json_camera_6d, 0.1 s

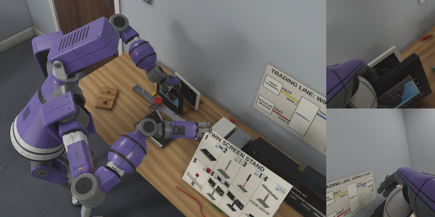R 141 63 1390, 60 -3 80, 80 11 -59, 58, tips 15 11 124, 24 83 126, 6 84 125, -10 40 66. L 48 -79 1895, -3 64 77, -78 46 -42, 36, tips 16 -22 124, 21 -73 125, 4 -73 125, -13 -72 122. Base. Camera 2320, 3 -64 -77
{"right": {"position": [0.141, 0.063, 1.390], "rotation": [0.067, -0.994, -0.091, 0.801, 0.108, -0.589], "gripper": 0.058, "thumb": [0.015, 0.011, 0.124], "index": [0.024, 0.083, 0.126], "middle": [0.006, 0.084, 0.125], "ring": [-0.010, 0.040, 0.066]}, "left": {"position": [0.048, -0.079, 1.895], "rotation": [0.623, 0.613, -0.487, -0.782, 0.463, -0.418], "gripper": 0.036, "thumb": [0.016, -0.022, 0.124], "index": [0.021, -0.073, 0.125], "middle": [0.004, -0.073, 0.125], "ring": [-0.013, -0.072, 0.122]}, "base": [0.000, 0.000, 0.000]}

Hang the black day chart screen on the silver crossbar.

{"right": {"position": [0.141, 0.063, 1.390], "rotation": [0.067, -0.994, -0.091, 0.801, 0.108, -0.589], "gripper": 0.058, "thumb": [0.015, 0.011, 0.124], "index": [0.024, 0.083, 0.126], "middle": [0.006, 0.084, 0.125], "ring": [-0.010, 0.040, 0.066]}, "left": {"position": [0.048, -0.080, 1.894], "rotation": [0.623, 0.613, -0.486, -0.781, 0.463, -0.418], "gripper": 0.021, "thumb": [0.016, -0.043, 0.118], "index": [0.021, -0.061, 0.122], "middle": [0.004, -0.067, 0.124], "ring": [-0.012, -0.068, 0.121]}, "base": [0.000, 0.000, 0.000]}
